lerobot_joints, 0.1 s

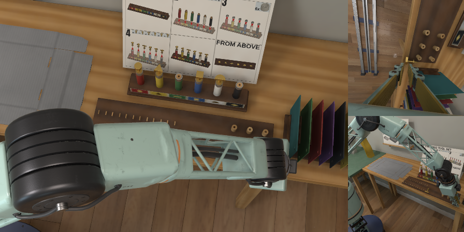R joints 58 52 85 14 26 9, 587 -833 56, 26 -21 -94, 96 20 22, 16. Torso joints 148. Base. Camera 216 -661 1278, 33 11 -94, 31 -95 0
{"j1.pos": 58.3, "j2.pos": 51.7, "j3.pos": 84.7, "j4.pos": 14.4, "j5.pos": 25.7, "j6.pos": 9.3, "grip.pos": 9, "t1.pos": 148.3, "forward.pos": 0.0, "left.pos": 0.0, "turn_left.pos": 0.0}

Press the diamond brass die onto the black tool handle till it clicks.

{"j1.pos": 58.4, "j2.pos": 51.7, "j3.pos": 84.6, "j4.pos": 14.4, "j5.pos": 25.9, "j6.pos": 9.3, "grip.pos": 9, "t1.pos": 148.3, "forward.pos": 0.1, "left.pos": 0.0, "turn_left.pos": 0.0}
